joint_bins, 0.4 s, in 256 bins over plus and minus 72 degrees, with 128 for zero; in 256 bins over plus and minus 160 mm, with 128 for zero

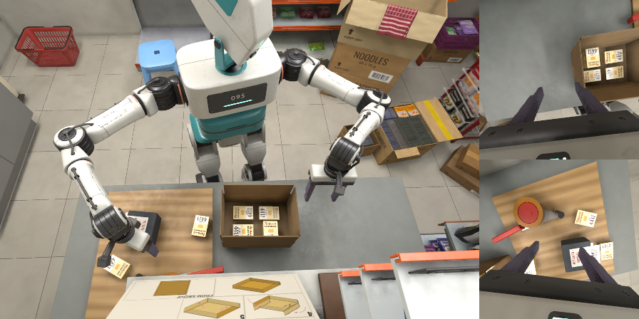R joints 102 66 -94 88 93 -96 62, 483 -427 195, 3 -3 -100, -64 -77 0, 100. L joints 90 40 -72 96 87 -102 39, 506 186 231, 13 -4 -99, -29 -96 0, 80. Torso joints 360. Base. Camera 733 -180 1124, -44 14 -89, 29 96 1

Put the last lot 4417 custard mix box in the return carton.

119 134 120 109 125 146 107 199 128 128 128 128 128 128 128 160 126 128 128 128
